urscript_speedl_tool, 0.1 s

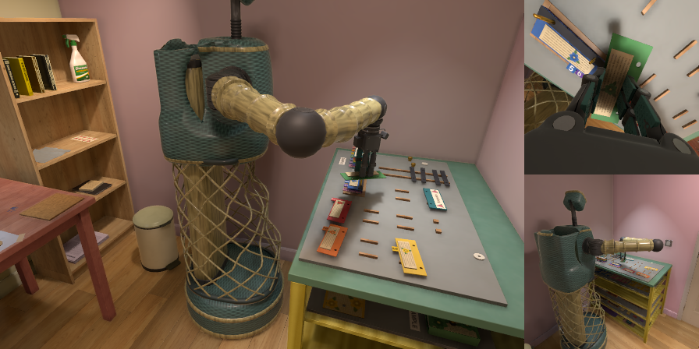R 381 499 1092, 0 100 0, 12 0 -99, 31. Base. Camera 632, 0 43 90, 100 0 0

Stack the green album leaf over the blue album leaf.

speedl(in_tool([0.036, -0.091, 0.000, 0.00, -0.01, -1.41]), a=5)
rq_move(205)
set_base([0.000, 0.000, 0.00])
